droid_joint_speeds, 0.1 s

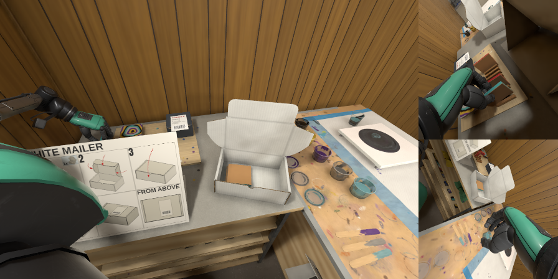R joints -1 57 25 124 90 -88 -49, 384 -318 293, 24 -8 -97, 35 94 1, 25, tips 15 27 124, 21 67 125, 4 66 125, -13 67 122, -27 69 109. L joints 43 83 -63 44 140 -77 -103, 335 652 128, -1 0 -100, -64 76 1, 3, tips 16 -36 125, 21 -54 126, 4 -53 125, -13 -51 122, -28 -51 109. Torso joints 338. Base. Head 29 40. Camera 92 41 602, 64 37 -67, 48 -88 -2

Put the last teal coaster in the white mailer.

[0.00, 0.00, 0.00, 0.00, 0.00, 0.00, 0.00, 0.74, 0.000, 0.000, 0.000, 0.000, 0.000, 0.000, 0.000, 0.000, 0.000, 0.000, 0.000, 0.000, 0.000, 0.000, 0.000, 0.26, 0.42, 0.22, 0.99, -0.76, 0.09, 0.88, 1.00, 0.000, 0.000, 0.000, 0.000, 0.000, 0.000, 0.000, 0.000, 0.000, 0.000, 0.000, 0.000, 0.000, 0.000, 0.000, 0.000, 0.000, 0.000, 0.00, 0.00, 0.00]
